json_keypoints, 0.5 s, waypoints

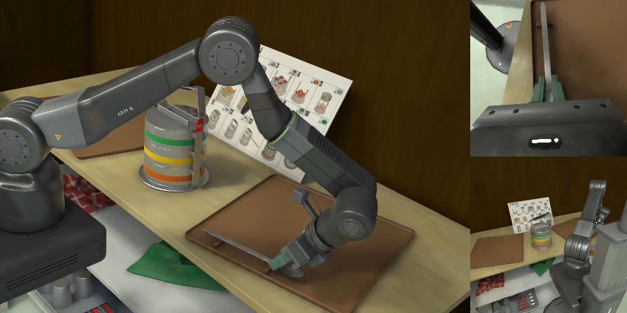R 407 -386 791, -12 61 -79, 98 19 0, 11. Base. Camera -431 -1011 1552, 65 60 -46, 71 -69 10
{"arm": {"points": [420.5, -459.0, 885.1, 391.4, -389.3, 790.6, 421.8, -383.4, 790.7]}, "base": [0.0, 0.0, 0.000]}

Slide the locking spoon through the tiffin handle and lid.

{"arm": {"points": [477.4, -331.9, 1016.7, 466.5, -258.0, 922.3, 486.5, -257.7, 922.4]}, "base": [-0.2, 0.0, 0.000]}
